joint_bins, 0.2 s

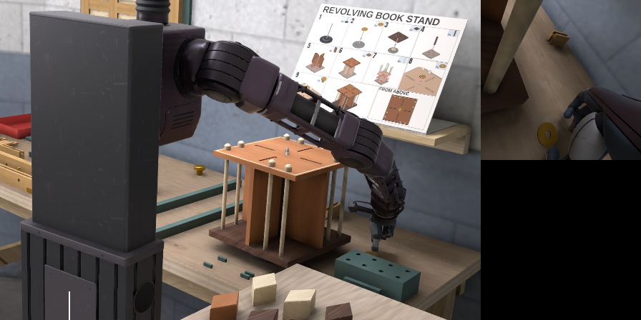R joints 57 42 -95 47 119 -20 -41, 574 -304 20, -1 0 -100, 92 38 0, 27, tips 13 12 91, 13 67 91, 5 37 63, -8 34 56, -18 33 50. Torso joints 722. Base. Camera -1036 -878 696, 82 50 -27, 53 -84 6

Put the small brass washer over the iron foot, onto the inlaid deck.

128 128 129 127 128 128 126 86 128 128 128 128 128 128 128 128 128 128 128 128 128 128 128 128 128 128 128
